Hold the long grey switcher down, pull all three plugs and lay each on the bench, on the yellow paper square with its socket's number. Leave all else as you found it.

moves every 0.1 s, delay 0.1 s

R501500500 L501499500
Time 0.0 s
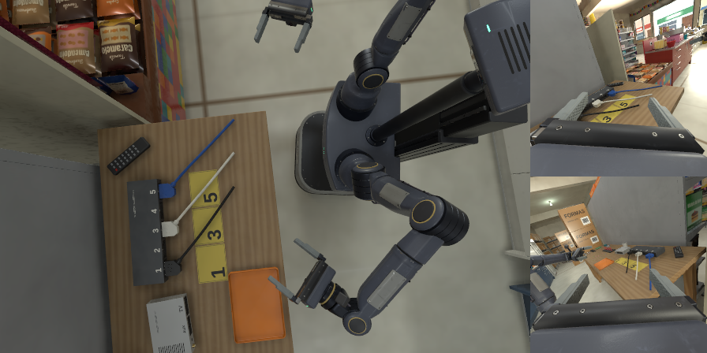C586 R506678349462507408412527539110e604658389 L510684206421507561560533573110e598657233

R501498500 L501497500
R501492500e500493500 L501492500e500493500
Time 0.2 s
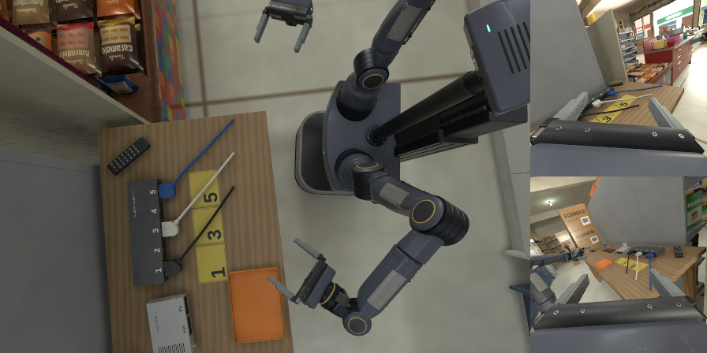C586 R507678349462507408412527539110e604658389 L510684206421507561560533573110e598657233

R501484501e500484500 L501485501e500484500
R500478501e500478500 L501478501e500478500
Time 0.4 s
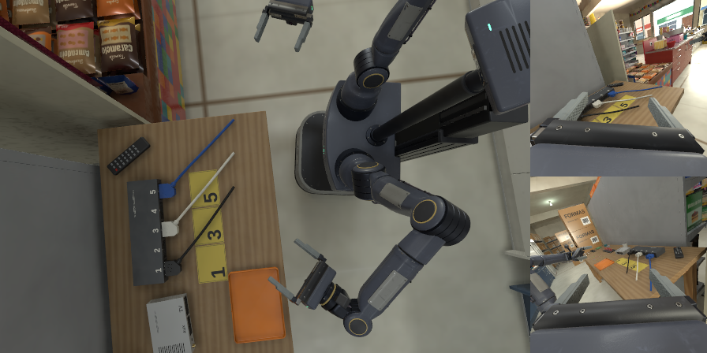C586 R507675349462507408412527539110e604655389 L510681206421507561560533573110e598654233

R500474500e500478500 L500474500e502478500
R500473500e501478500 L500473500e502478500
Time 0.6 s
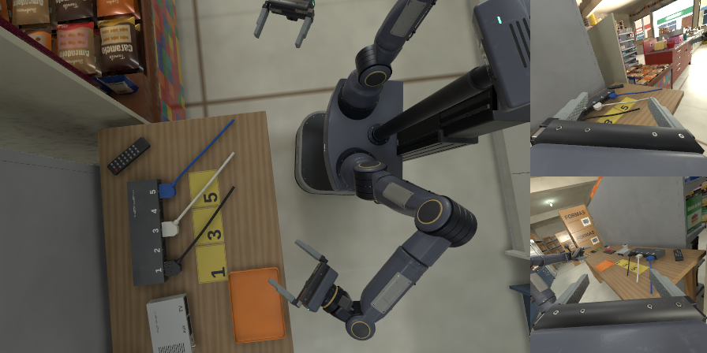C586 R506670349462507408412527539110e604650389 L510675206421507561560533573110e598649233

R501475501e501479500 L501475500e501478500
R501477501e500479500 L501477500e500478500
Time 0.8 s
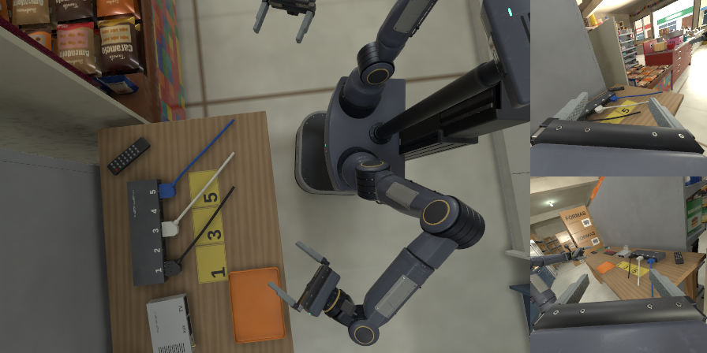C586 R506665349462507408412527539110e604646389 L510670206421507561560533573110e599645233

R501478500e500478500 L501478500e500478500
R501478500e500478500 L501478501e500478500
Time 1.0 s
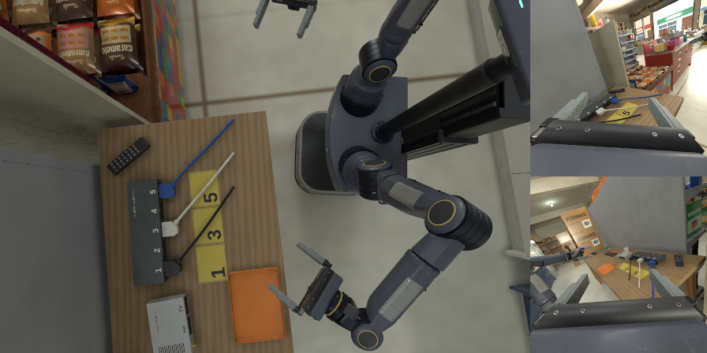C586 R506660349462507408412527539110e604641389 L510665206421507561560533573110e599640233

R501478500e500478500 L500478501e500478500
R501478500e500478500 L500478500e500478500
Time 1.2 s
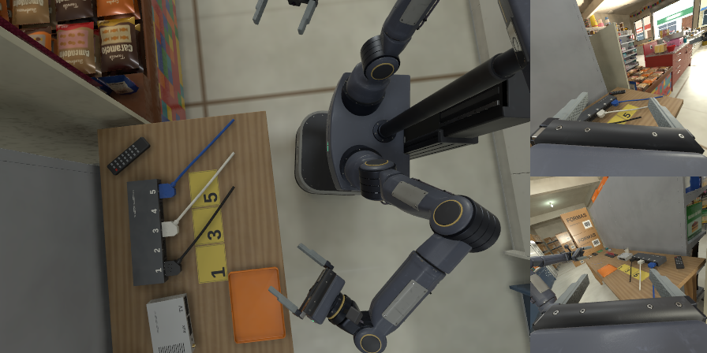C586 R507655349462507408412527539110e605636389 L510661206421507561560533573110e599636233

R501479500e500478500 L501479500e499478500
R500481501e499478500 L501480500e498478500
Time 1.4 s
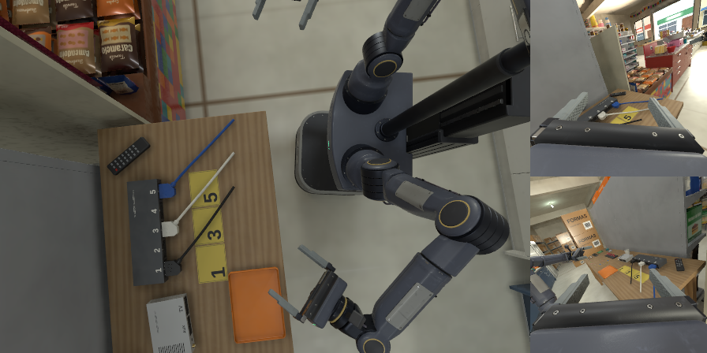C586 R507651349462507408412527539110e605632389 L510656206421507561560533573110e599631233

R500486501e498479500 L501486501e497480500
Re499488500 L501493501
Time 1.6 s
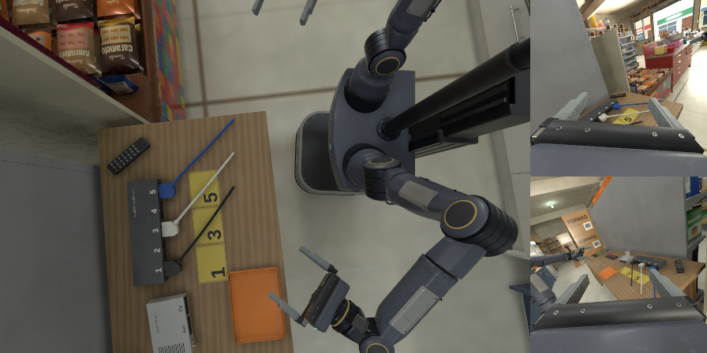C586 R506648349462507408412527539110e604628389 L510653206421507561560533573110e598627233

R501498500 L501498500
hold
